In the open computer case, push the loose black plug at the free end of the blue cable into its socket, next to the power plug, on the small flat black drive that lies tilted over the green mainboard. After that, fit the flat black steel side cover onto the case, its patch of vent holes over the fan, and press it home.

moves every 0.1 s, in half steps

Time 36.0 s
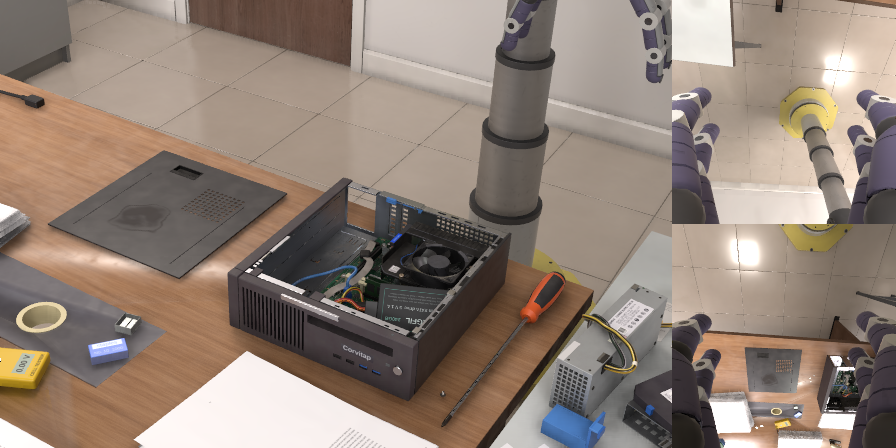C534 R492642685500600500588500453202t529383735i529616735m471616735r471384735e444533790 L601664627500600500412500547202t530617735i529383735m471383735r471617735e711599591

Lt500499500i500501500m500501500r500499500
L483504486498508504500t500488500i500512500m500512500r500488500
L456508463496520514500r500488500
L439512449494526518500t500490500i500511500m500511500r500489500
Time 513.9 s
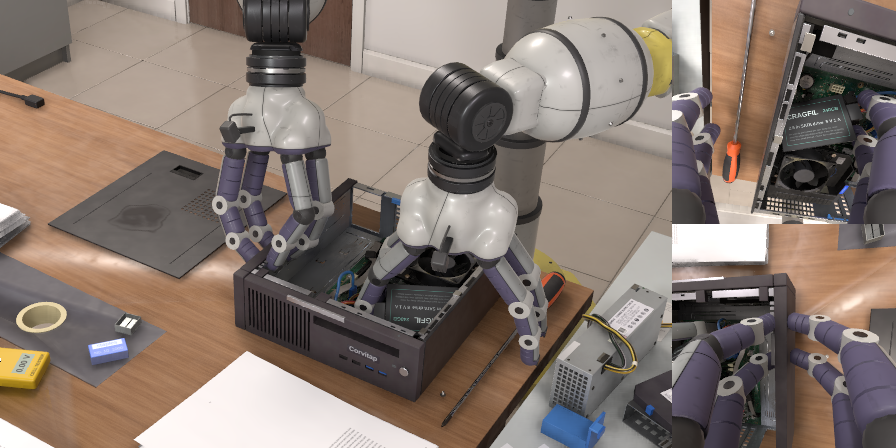C534 R480713554500593463416520551010t529480734i529516732m471519733r471492733e489639702 L542722527504600505405502532202t530617734i529385734m471384735r471616734e634640593

R475494505 Lt499473507r500498501
L522516495
Lt499472507
hold
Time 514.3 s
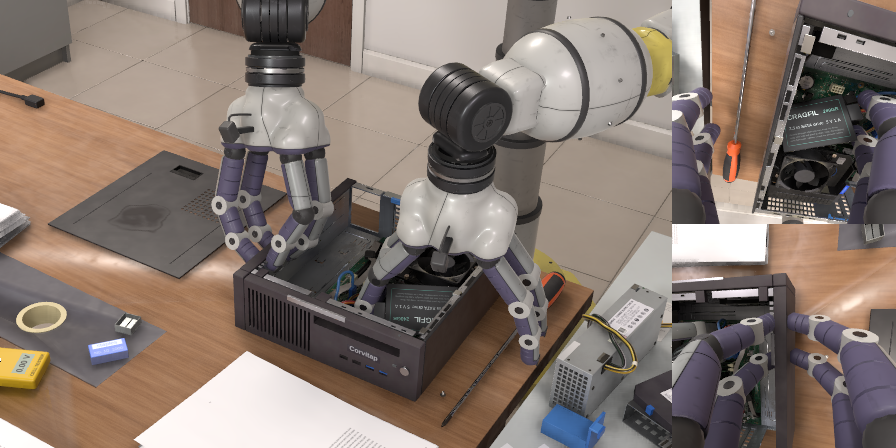C534 R480713554500593463416520550010t529480734i529516732m471519732r471492733e489639702 L542722527504600505405502532202t529617734i529385734m471384735r471616735e634639593

Lt500471507
hold
L520512496496498483500
R477494506 L522510498495498481500t499471508r500497501
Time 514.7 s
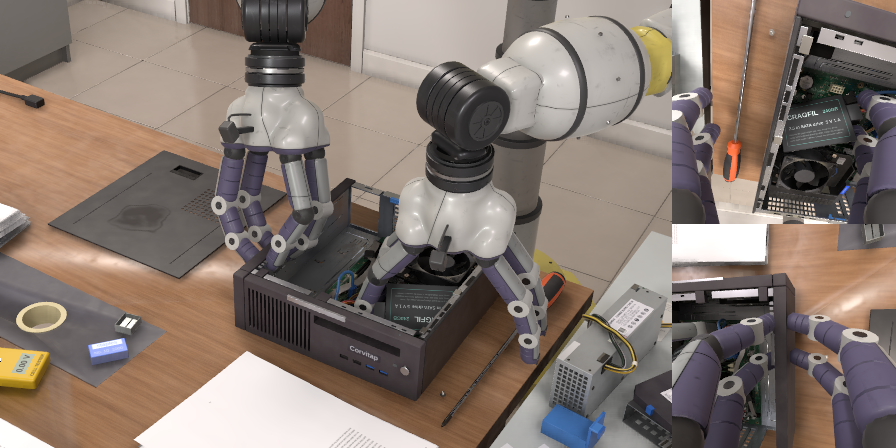C534 R480713554500593463416520550010t529480734i529516732m471519733r471492733e489639702 L542722527505600505406503533202t530617734i529385734m471384735r471616735e633639593

R474494506 L522510498495496478500t499470508
R474494506 L522512495496498480500
R472494507 L522512495495498478500t500469508
L523512496496498477500t500469508
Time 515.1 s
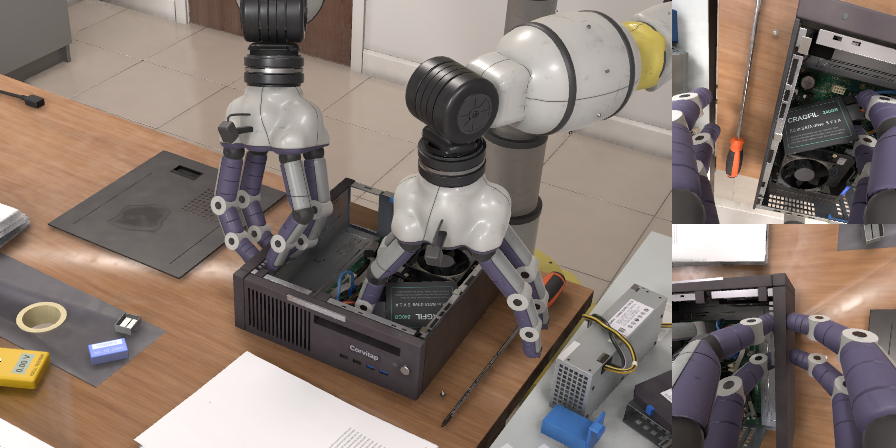C534 R480713554500593463416520550010t529479735i529515732m471519732r471492733e489639703 L542721527509600503406507532202t529617734i529385734m471384735r471616735e631638593

R472494507 L522512498496498477500t500469507
R472494507 L519512497495500478500t499472506
L518514500494500477500
R472494507 L518514500494498477500t499476505r500496501
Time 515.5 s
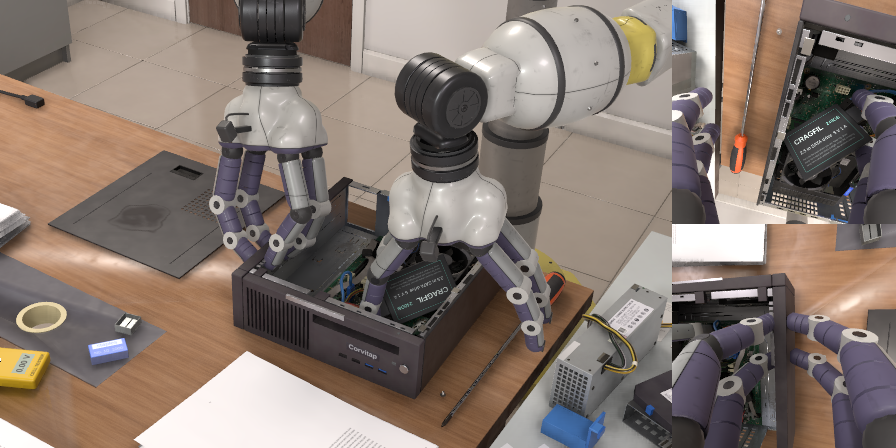C534 R479713554500593463416520550010t529479735i529515732m471519732r471492733e488639703 L543719527514599501406513532199t530610736i529385734m471384735r471617734e628636594

Lt499477505
R475494505 Lt499479505
Lt499485504r500496502
Lt500487503
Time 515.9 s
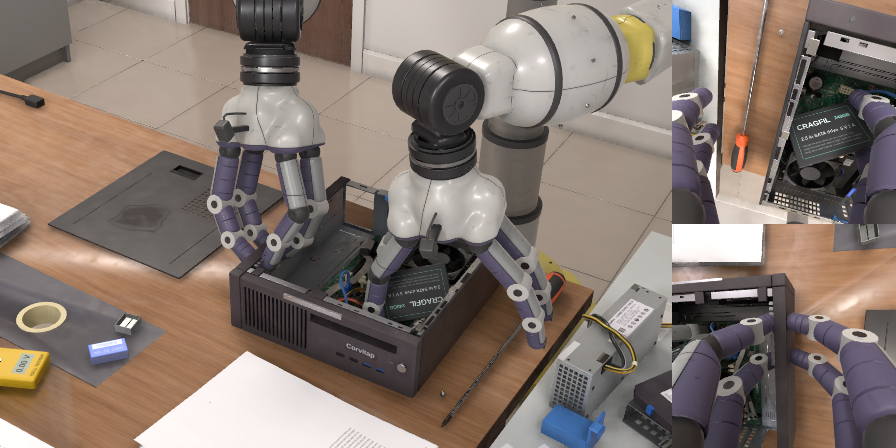C534 R478713554500593463416520550010t529479735i529515732m471519732r471492732e488639703 L543719527515599500406514532196t529606737i529385734m471384735r471616734e628636594

Lt500488503r500496502
L514522498t500490502
Lt500491502
R484494503 L512520498499498483500t500492502r500494502
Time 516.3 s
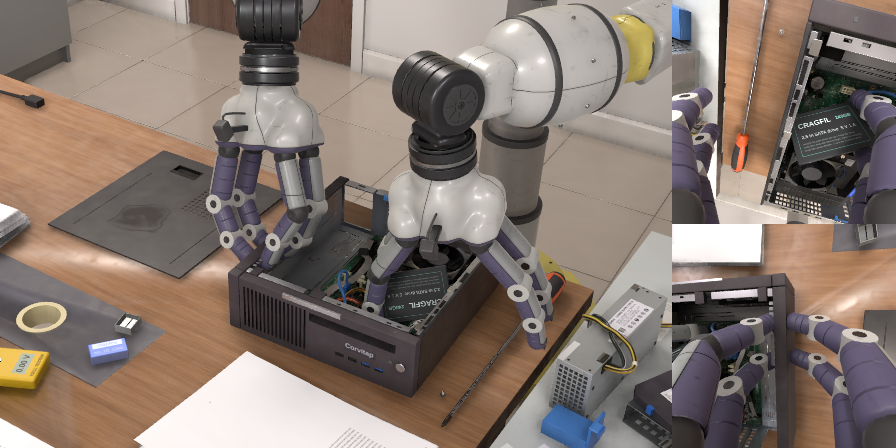C534 R478713555500593463416520550010t529480735i529515732m471519733r471492732e488639703 L544719527515599501406514532198t529609736i529385734m471384735r471617734e627636594

R486494502 L510516499t500493502
R488494502 L508514501498500486500t500494502r500493502
R490494501 L507514499t500494502
R493494501 L507512499498498488500t500496501
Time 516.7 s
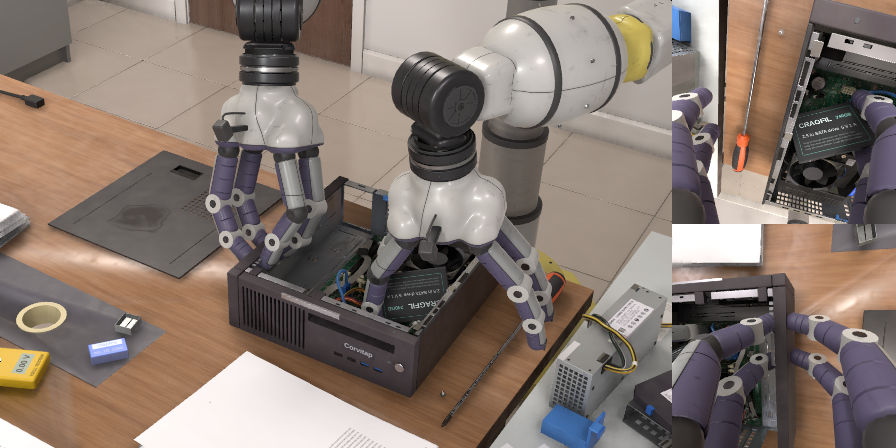C534 R478713555500593463416520550010t529480735i529515732m471519733r471493732e488639703 L544719527515599501406514532199t529609736i529385734m471384735r471614735e626636595

R494494499 L506510501499498490500t500496501
L504508499t501498501
R497494500 L503504500499498493500t501498501
R499494498 L503502500t501499501r500497501
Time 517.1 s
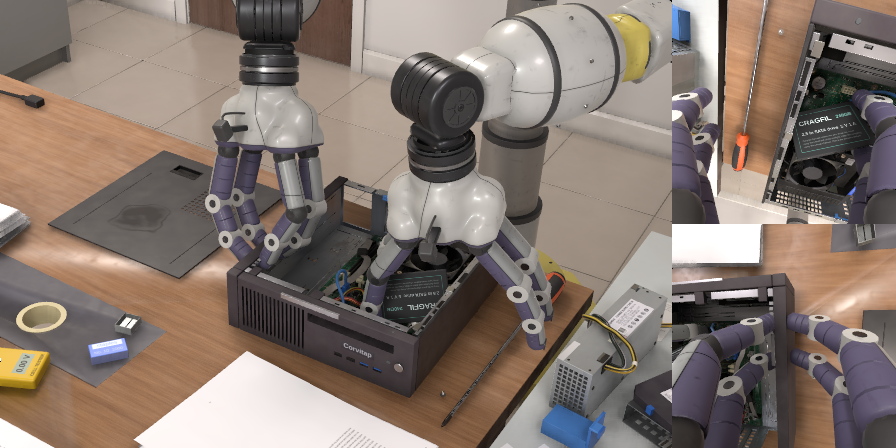C534 R477713555499593463416520551010t529480734i529515732m471520733r471493732e488639703 L544719527515599502406514532200t529611736i529385734m471384735r471613735e626635595

R502494499 L502502499499500496500t501500500r500499500
R502494499 L500500500
R503494497 L498498501500498497500t500501499
Lt500502499r500500501
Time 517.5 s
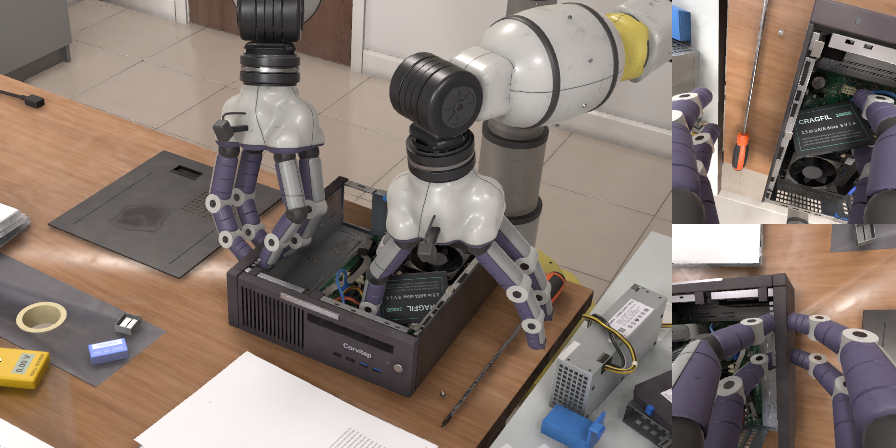C534 R478713554499593463416519551010t529480734i529516732m471520733r471493732e488639703 L543718527516599502406514532201t530612736i529385734m471384735r471613735e625635595

Lt500502499r500501500
Lt500502500r500501500
Lt500502499
L500500500r500502499
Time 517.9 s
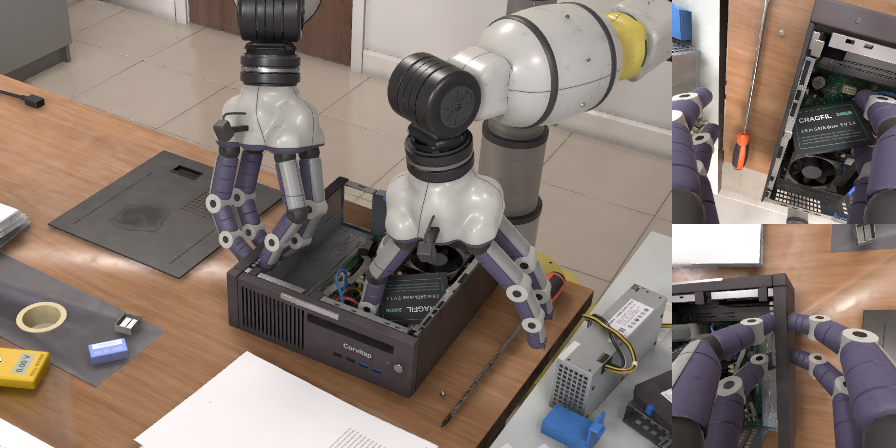C534 R478713554499593463416519551010t529480734i529516732m471520733r471493732e488639703 L543718527516599502406515532202t530614735i529385734m471384735r471613735e624635596

Lt500502499
Lt500501500r500502499
Ri500464480r500534479 Lr500502499
hold
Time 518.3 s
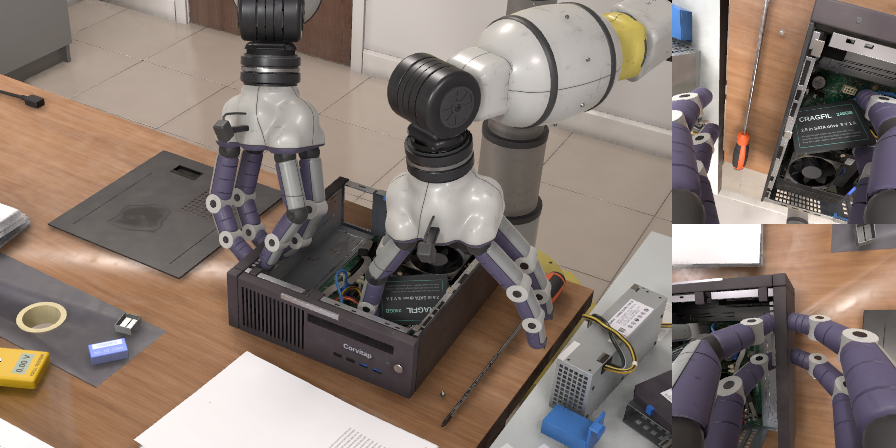C534 R478713554499593463416519551010t529480734i529516732m471520733r471493732e488639703 L543718526516599502406515532202t530615734i529385734m471384735r471615735e624635596

hold
Lr500502500
hold
Lt499500500
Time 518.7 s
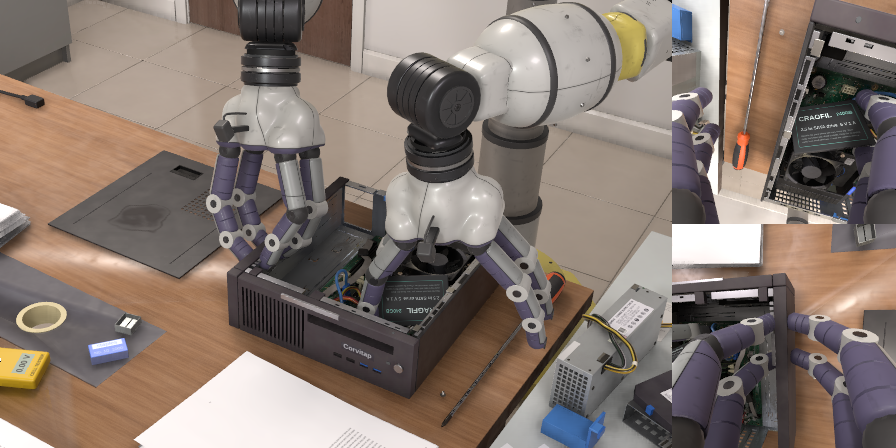C534 R478713554499593463416519551010t529480734i529516732m471520733r471493732e488639703 L543718527516599502406515532202t530615735i529385734m471384735r471616735e624635596

hold
hold
L496500501500500503500
L494502502
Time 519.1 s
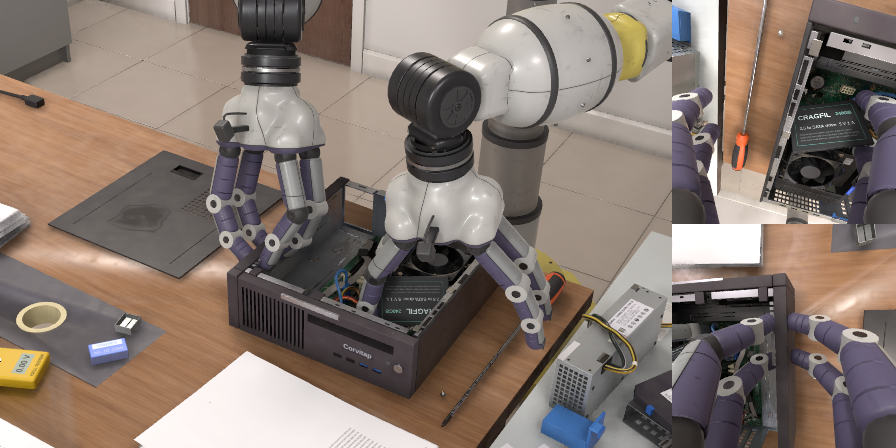C534 R478713554499593463416519551010t529480734i529516732m471520733r471493732e488639703 L543719527515599502406514532202t529615735i529385734m471384735r471616735e624635596

L494502502501500502500t500501500r500501499
R502494499 L494502502503500503500
L494502502
L496502501500498503500
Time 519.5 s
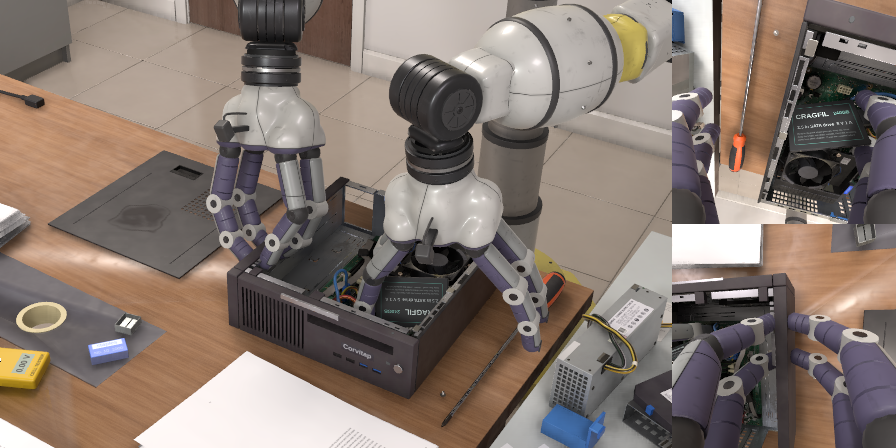C534 R478713554499593463416519551010t529480734i529516732m471520733r471493732e488639703 L542719527514599503406512532202t529615735i529385734m471384735r471614735e624635596

L494502502500500503500
L494502502501500504500t501501500
L494502502r500504499
L493502501t500502499r500504498
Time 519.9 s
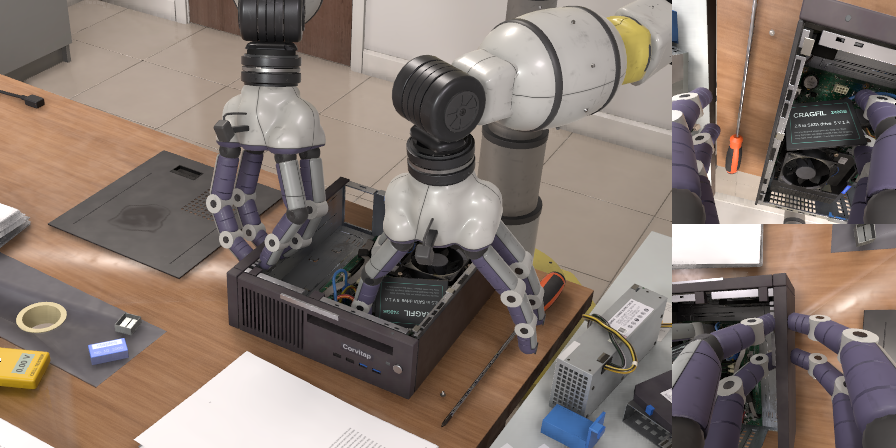C534 R478713554499593463416519551010t529480734i529516732m471520733r471493732e488639703 L541720527512599504406510532202t530615735i529385734m471384735r471613735e625636595

L491502502501500504500t500502499
L491502502r500505498
L494502502500498503500r500507498
Ri500463480r500534481 L494502502501498502500
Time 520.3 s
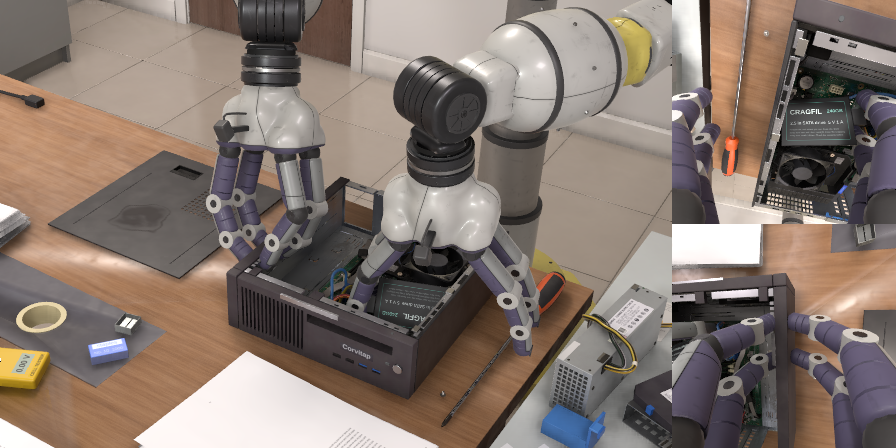C534 R478713554499593463416519551010t529480734i529516732m471520733r471493732e488639703 L539720528509599504406507532202t530616735i529385734m471384735r471612735e626637595

L496502501r500508497
Lr500508497
Lr500509497
Lr500499501
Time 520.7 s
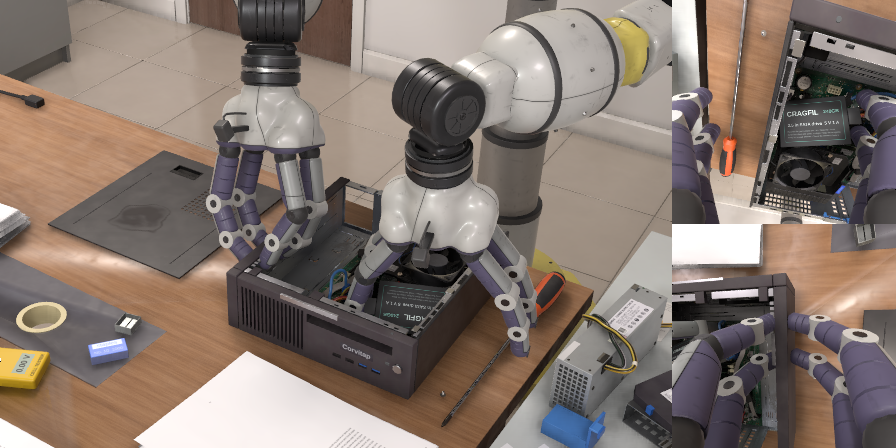C534 R478713554499593463416519551010t529480734i529516732m471520733r471493732e488639703 L539721528509599505405507532202t530616735i529385734m471384735r471621732e624637596

L500498500498500501500r500496502
Lr500495502
Lt499500500
hold
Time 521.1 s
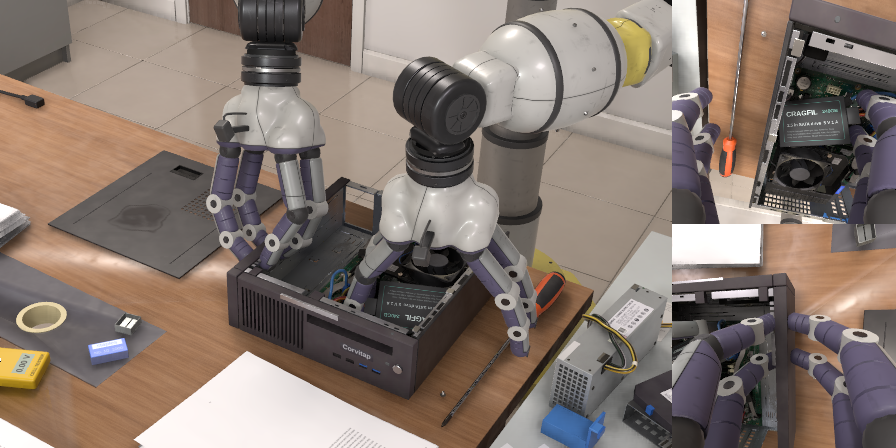C534 R478713554499593463416519551010t529480734i529516732m471520733r471493732e488639703 L539721528509600504405507532202t529616734i529385734m471384735r471616735e625637595

hold
L498500501501500502500
L494502502
L494502502501500504500
